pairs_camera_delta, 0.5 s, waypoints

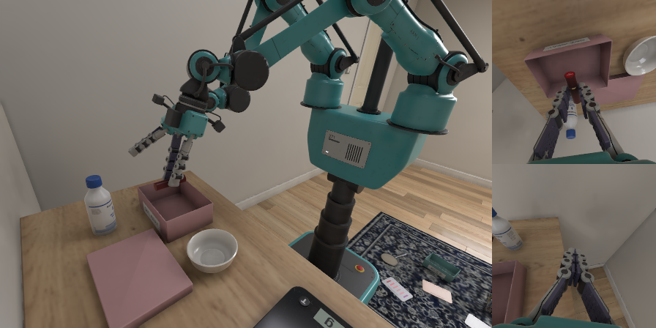R -324 -41 683, -78 62 -11, -38 -32 87, 0. L -176 28 555, -32 93 19, 67 36 -65, 19. Camera 1269, 7 -90 -43

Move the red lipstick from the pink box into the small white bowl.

R: position x=+0 y=+0 z=+0 | L: position x=+99 y=+68 z=-97 rotation rx=+2.3 ry=-27.4 rz=-12.7 grip=-5
